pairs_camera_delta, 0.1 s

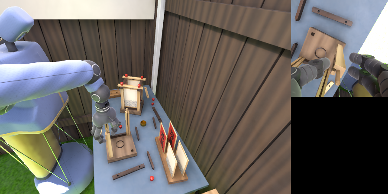R -193 195 744, -4 80 60, -77 36 -53, 36, tips 0 -30 176, 15 29 178, -15 29 178. Base. Camera 1626, 5 -80 -60

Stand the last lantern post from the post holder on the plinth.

position x=+1 y=-39 z=-27 rotation rx=-0.1 ry=+0.0 rz=+0.0 grip=+1 thumb thumb_x=+0 thumb_y=+0 thumb_z=+0 index index_x=+0 index_y=+0 index_z=+0 middle middle_x=+0 middle_y=+0 middle_z=+0 | base forward=+0 left=+0 turn_left=+0.0
